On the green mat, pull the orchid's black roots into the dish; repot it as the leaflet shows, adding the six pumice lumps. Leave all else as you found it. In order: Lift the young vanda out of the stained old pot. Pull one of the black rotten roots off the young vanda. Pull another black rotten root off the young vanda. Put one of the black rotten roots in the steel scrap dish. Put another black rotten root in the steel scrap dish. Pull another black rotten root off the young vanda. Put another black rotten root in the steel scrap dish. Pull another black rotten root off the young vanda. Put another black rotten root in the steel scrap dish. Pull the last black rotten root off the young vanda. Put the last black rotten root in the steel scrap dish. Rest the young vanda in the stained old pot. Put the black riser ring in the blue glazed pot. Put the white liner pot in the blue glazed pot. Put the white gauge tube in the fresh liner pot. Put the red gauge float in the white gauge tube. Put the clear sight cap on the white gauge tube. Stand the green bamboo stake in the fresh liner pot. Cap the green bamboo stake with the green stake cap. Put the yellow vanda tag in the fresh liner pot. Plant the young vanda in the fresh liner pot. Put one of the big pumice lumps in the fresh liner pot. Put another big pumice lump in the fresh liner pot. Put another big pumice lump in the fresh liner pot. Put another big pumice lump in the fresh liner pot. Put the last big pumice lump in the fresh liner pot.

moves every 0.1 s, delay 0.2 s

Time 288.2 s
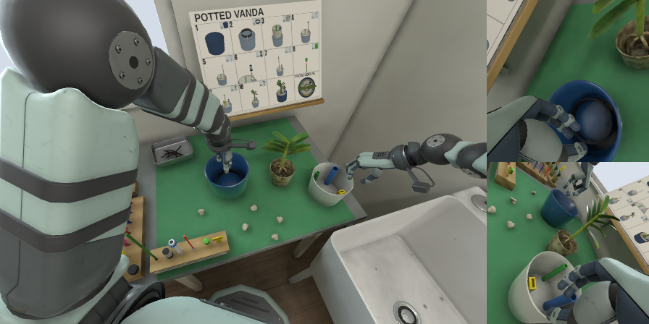C551 R589625334498600499414499552023t512522605i520558605m505557605r492534556e599537268 L490623344500594466501466406014t513474604i520448606m506447605r492466556e471515291 E515551

R500505499
hold
hold
hold
hold
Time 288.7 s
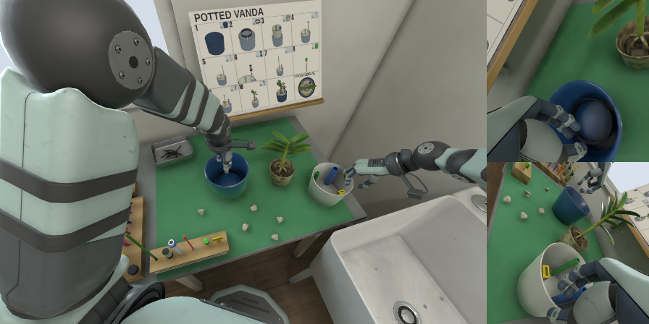C551 R589631334500600500413500549023t512522605i520558605m505557605r492534556e600540269 L489623344500594466501466406014t513474604i520448606m506447605r492466556e471515291 E515551

R498499500
hold
R498499499
hold
hold
R500507501
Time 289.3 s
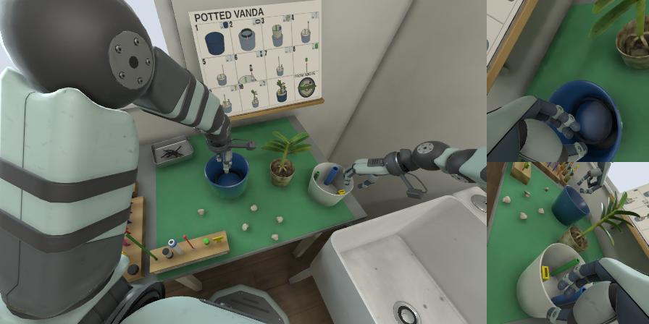C551 R589631334500600500413500549023t512522605i520558605m505557605r492534556e600540269 L490623344500594466501466406014t513474604i520448606m506447605r492466556e471515291 E515551

R501515503
R501517502
R500514500
R499507499
R499501499
